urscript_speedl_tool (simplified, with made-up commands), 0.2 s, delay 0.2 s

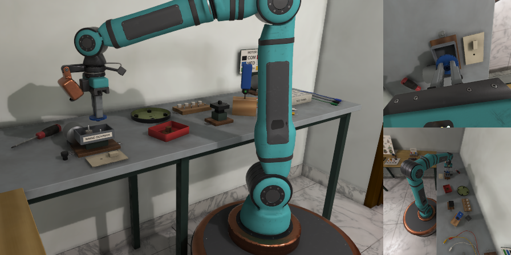R -297 314 988, 0 100 0, 56 0 -83, 16. Camera 435, 1 34 94, 100 -2 0

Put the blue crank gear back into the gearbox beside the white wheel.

speedl(in_tool([0.003, -0.002, 0.016, 0.00, 0.00, 0.00]), a=5)
rq_move(255)
